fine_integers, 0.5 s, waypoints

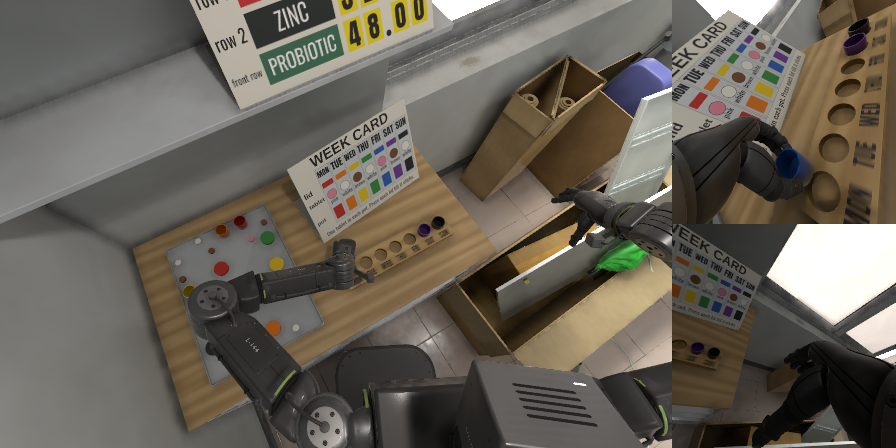R 420 -314 372, 0 0 -100, 100 0 0, 81, tips 13 -10 103, 18 89 104, 3 90 105, -11 90 102, -24 88 86. L 462 142 68, -1 0 -100, -98 19 1, 33, tips 12 -15 105, 20 -61 105, 6 -61 106, -8 -35 48, -18 -35 43. Base. Camera 174 173 1009, 39 0 -92, -6 -100 -3
41976,-31424,37194,-22225,-22187,41,8060,1255,-1041,10327,1775,8903,10426,331,8964,10527,-1054,8993,10217,-2366,8786,8575,46170,14151,6839,19930,-24265,-101,3315,1241,-1496,10462,2023,-6070,10526,556,-6072,10550,-838,-3452,4771,-1832,-3478,4340,0,0,0

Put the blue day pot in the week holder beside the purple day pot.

41956,-31514,37160,-22208,-22181,18,8060,1252,-1034,10329,1776,8898,10428,330,8961,10529,-1056,8989,10218,-2367,8783,8577,50826,-1650,6851,19862,-24386,-28,1833,1339,-2966,10169,1905,-5258,10389,542,-5295,10330,-848,-3420,4827,-1803,-3482,4339,16,4,-5
